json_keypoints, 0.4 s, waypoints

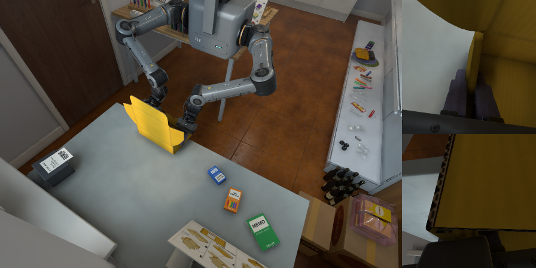R 559 -119 803, 54 -17 -83, 4 98 -17, 24. L 573 124 817, 58 -3 -81, -6 -100 0, 13. Base. Camera 1094 488 1705, -55 -27 -79, -50 86 6
{"right": {"points": [494.5, -99.1, 902.1, 557.9, -140.8, 806.5, 559.5, -97.0, 798.8]}, "left": {"points": [503.6, 127.3, 914.5, 572.3, 106.9, 816.8, 574.2, 140.1, 816.8]}, "base": [0.0, 0.0, 0.000]}

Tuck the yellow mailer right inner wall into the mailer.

{"right": {"points": [489.8, -107.8, 908.3, 557.3, -138.5, 811.4, 559.5, -94.2, 809.1]}, "left": {"points": [500.8, 129.5, 914.2, 568.9, 111.9, 816.0, 570.3, 140.3, 816.0]}}
